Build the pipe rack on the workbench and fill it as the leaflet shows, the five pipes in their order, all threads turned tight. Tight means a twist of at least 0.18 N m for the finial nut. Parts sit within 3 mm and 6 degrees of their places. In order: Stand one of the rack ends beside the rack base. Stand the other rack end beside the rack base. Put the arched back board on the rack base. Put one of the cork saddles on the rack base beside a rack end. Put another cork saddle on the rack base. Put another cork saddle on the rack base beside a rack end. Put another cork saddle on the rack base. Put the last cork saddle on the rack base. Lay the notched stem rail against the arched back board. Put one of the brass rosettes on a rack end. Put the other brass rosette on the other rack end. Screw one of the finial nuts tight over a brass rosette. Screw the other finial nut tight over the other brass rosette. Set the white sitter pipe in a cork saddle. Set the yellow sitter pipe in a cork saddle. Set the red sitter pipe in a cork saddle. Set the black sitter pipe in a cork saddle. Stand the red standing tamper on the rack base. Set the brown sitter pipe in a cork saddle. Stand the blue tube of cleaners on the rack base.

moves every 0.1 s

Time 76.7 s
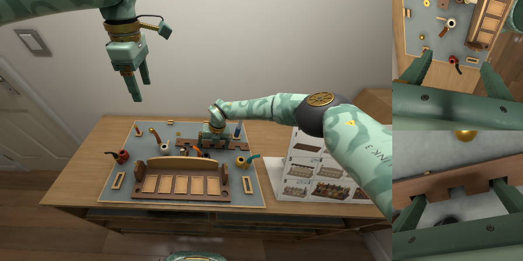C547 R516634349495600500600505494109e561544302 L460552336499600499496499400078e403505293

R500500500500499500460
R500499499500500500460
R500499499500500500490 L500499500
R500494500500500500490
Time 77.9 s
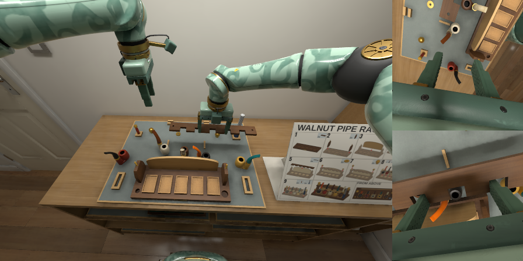C547 R512601343497600500600503495094e566520301 L462565342501600500510499400048e405512297

R467489460 L508542518501482497500
R465497457499499499500 L508541518501482497500
R466499457 L508539518502483497500
R466499457 L508538518502482497500
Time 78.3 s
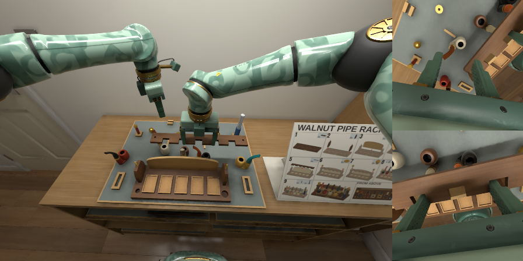C547 R497599325499600499600501496094e559515300 L466583350505600502536500407048e409523301

R466501457500500500500 L508537517502482497500
R470506462500499500500e473497499 L508537517502482497500
R478513472 L507538518503483497500
R488513484 L508539519503483497500
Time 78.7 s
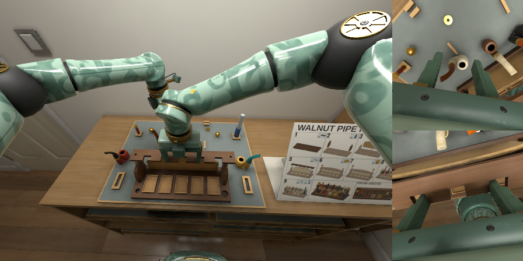C547 R485602309500600500600500497094e549515300 L470600358509599506559500419048e415532304

R496506494500500500500 L508540519503482498500
L509541520503482498500
R500499499 L509542521503483498500
L508540521503485498500
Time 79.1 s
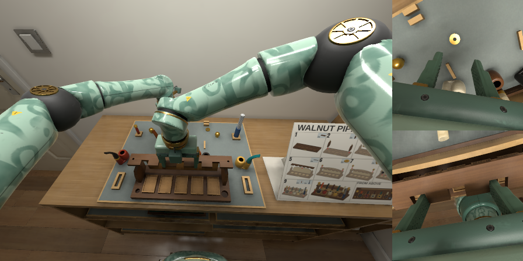C547 R483604307500600500600500497094e547516300 L473618367509599511578500438048e425544305

L507533518503489499500
L504522511502493499500
L502509504
hold
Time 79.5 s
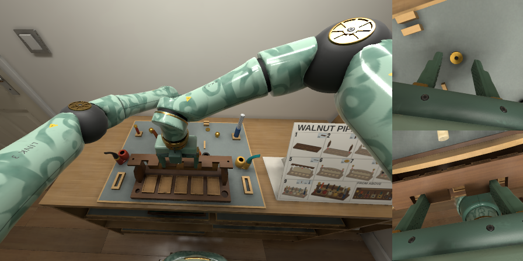C547 R483604307500600499600500497094e547516299 L475629372509599514585499447048e434552305

hold
hold
R500501500 L500508501
R500503500 L500516501
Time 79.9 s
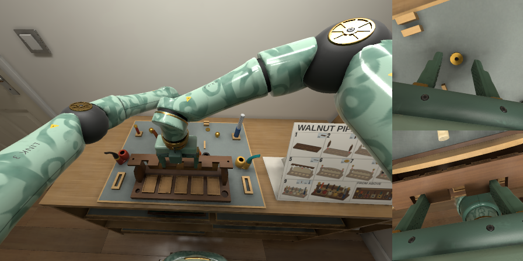C547 R483604307500600499600500497094e547516300 L475629372509598515585500447048e435553305

R500505500 L501517500
R499505500 L501514500
R499505499 L500508500
R500506499
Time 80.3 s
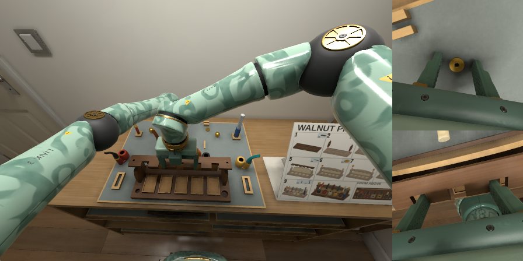C547 R483606308500600499600500497094e546517300 L476636372510599514585500447048e440557303

R501505499
R500504499 L499499500500500501500
R500502500
R500500500
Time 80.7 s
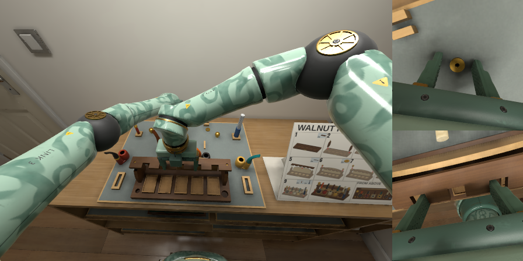C547 R483609308500600499600500497094e546519300 L476636372509599514585500447048e440557303

hold
hold
R500501499
R500503499
R500504500
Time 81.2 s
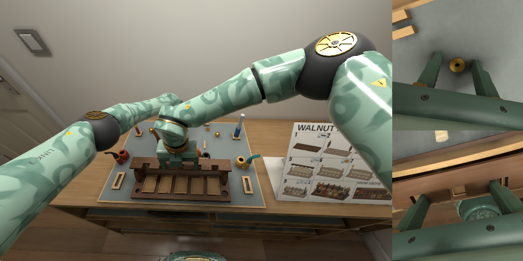C547 R483610307500600499600500497094e546519300 L476636372509599514585500447048e440557303

R500505500
R500506499
R500506499
R500505499
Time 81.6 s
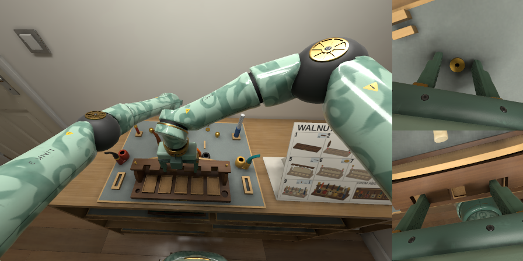C547 R483612308500600499600500497094e546521300 L476636372509599514585500447048e440557303

R500504500
hold
hold
hold
R501501500500500500511 L500500499500500500460
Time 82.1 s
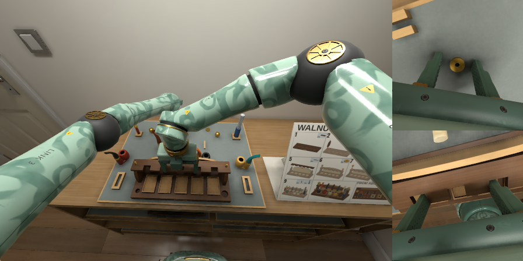C547 R483613308500600499600500497094e545522301 L476636372509599514585500447048e440557304

L500500499500500500460
L500499500500500500460
L500499500500500500490
R501494500 L500495499501500500490e493493502
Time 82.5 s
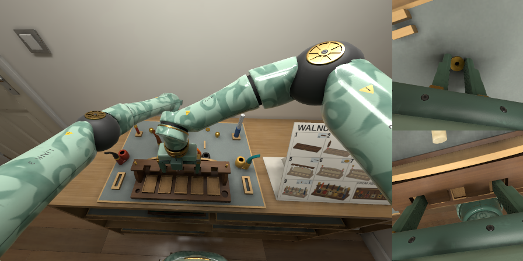C547 R483614308500600499600500497105e545522300 L476636372509599514585500447022e440557303

R503485501 L498487496501501500490e483486504
R512476505 L495476489500502500500e469478505
R525471511 L491466481499503499500e457470503
R536474517 L488460475499503499500
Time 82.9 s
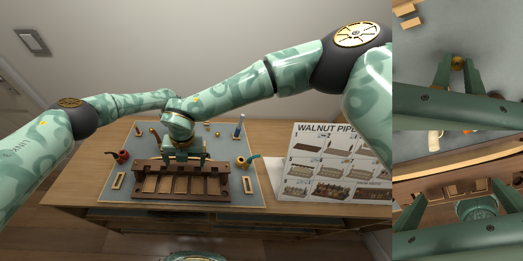C547 R489604310499600500600501497105e553515300 L473627368509598515583501445022e427548305

R543481520 L487457473499504500500
R541492518500500499500 L487458473499505500500
R535503515 L487457473499505500500
R523506510 L485460470499505500500
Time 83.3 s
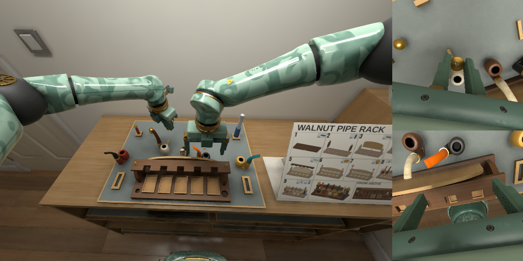C547 R506600318500600500600500497105e567512298 L467609356511598515580501439022e409534302

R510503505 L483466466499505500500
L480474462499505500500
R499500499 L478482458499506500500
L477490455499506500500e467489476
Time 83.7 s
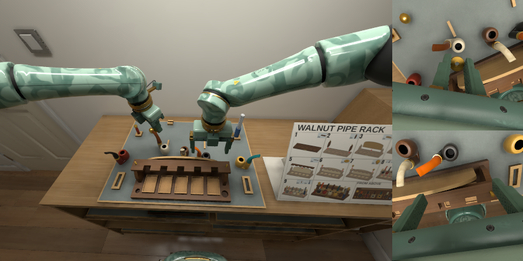C547 R509601320500600500600500497105e569512298 L459597340512598514575500433022e393526293

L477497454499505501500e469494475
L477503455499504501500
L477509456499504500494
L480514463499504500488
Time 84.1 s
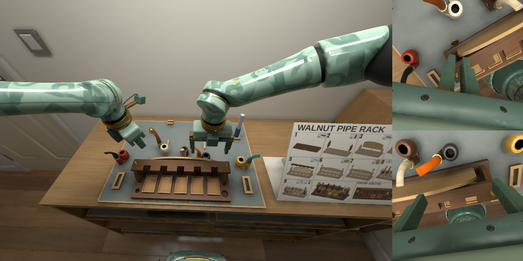C547 R509601320500600500600500497105e569512298 L448598320513598513570500429003e379526281

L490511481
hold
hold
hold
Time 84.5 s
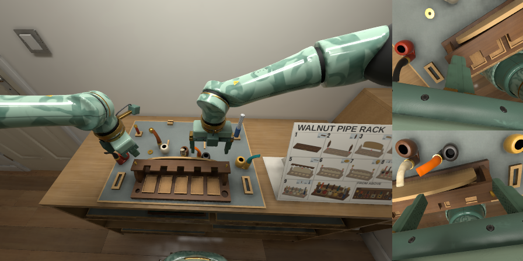C547 R509601320500600500600500497105e569512298 L446601316513598512569500427000e376528278

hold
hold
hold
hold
